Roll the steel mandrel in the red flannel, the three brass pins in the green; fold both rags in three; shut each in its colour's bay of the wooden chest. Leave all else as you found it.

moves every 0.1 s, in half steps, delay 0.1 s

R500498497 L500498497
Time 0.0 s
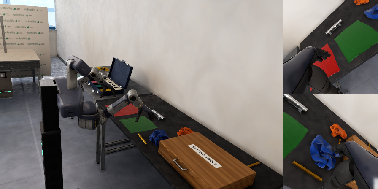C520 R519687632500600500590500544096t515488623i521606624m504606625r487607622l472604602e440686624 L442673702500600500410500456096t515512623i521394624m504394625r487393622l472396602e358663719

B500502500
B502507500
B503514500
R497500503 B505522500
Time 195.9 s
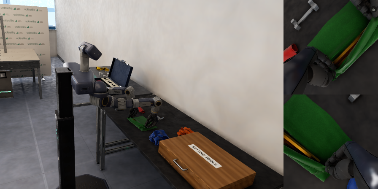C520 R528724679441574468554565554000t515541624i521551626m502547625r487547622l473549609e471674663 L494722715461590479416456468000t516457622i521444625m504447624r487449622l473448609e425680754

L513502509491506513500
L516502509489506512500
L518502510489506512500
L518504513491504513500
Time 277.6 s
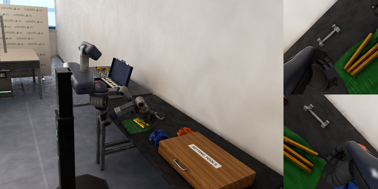C520 R533715678501600500579499561033t515523624i521571625m504571625r487571622l472574609e447698650 L504715722501600500409501459030t515476624i521431625m504431625r487431621l473428610e417687753

R520508510500502500500 L516506509500496500500
L506502502
R500498500
hold
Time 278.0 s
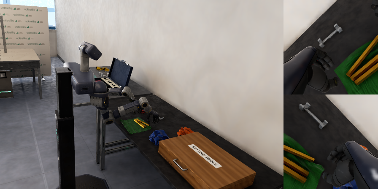C520 R537716681501600500580500560033t515523624i521571625m504571625r487571622l472574609e449697651 L507716724500600500410500457030t515476624i521431625m504431625r487431621l473429610e418687752

hold
R497506497501500501500 L500504497500498500500
R497512497503500503500e497498503 L500510497497494500500
R497518497504500504500 L500518494496490499500
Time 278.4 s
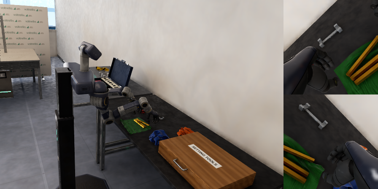C520 R537717681500600500580500560033t515523624i521571625m504571625r487571622l472574609e449697651 L507717723500600499410500456030t515476624i521431625m504431625r487431621l473428610e418688752

R499522499504500504500 L501522496497488497500
R499526499504500504500 L500524497497490497500
R499526499504500504500 L500524497497492497500e493508493
R498526496 L499526499
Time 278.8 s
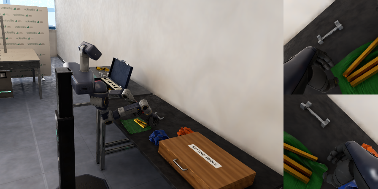C520 R537722681497600504580500561033t515523624i521571625m504571625r487571622l472574609e448698650 L508722723502600496414500449030t515476624i521431625m504431625r487431621l473429610e417691749

R498524496 L499524499500498500500
R499520499 L499520499
R499514499 L499514499
R499506499 L499506499
